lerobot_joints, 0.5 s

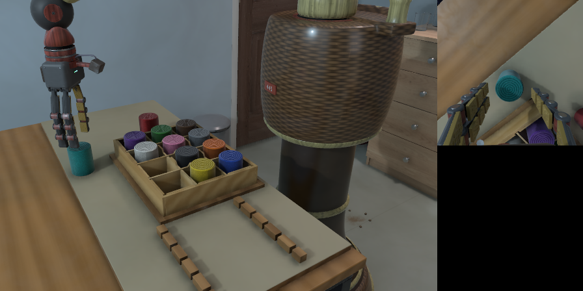R joints 0 49 31 58 0 42 30, 739 -3 882, 0 -1 -100, -50 -87 1, 74. Torso joints 366. Base. Camera 757 877 1257, -36 -81 -45, -91 41 0
{"j1.pos": 0.2, "j2.pos": 48.7, "j3.pos": 31.1, "j4.pos": 58.4, "j5.pos": -0.4, "j6.pos": 41.6, "j7.pos": 30.0, "grip.pos": 56, "t1.pos": 366.3, "forward.pos": 0.0, "left.pos": 0.0, "turn_left.pos": 0.0}

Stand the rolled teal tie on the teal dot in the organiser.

{"j1.pos": 0.2, "j2.pos": 50.1, "j3.pos": 31.1, "j4.pos": 57.6, "j5.pos": -0.5, "j6.pos": 40.9, "j7.pos": 30.1, "grip.pos": 56, "t1.pos": 366.3, "forward.pos": 0.0, "left.pos": 0.0, "turn_left.pos": 0.0}
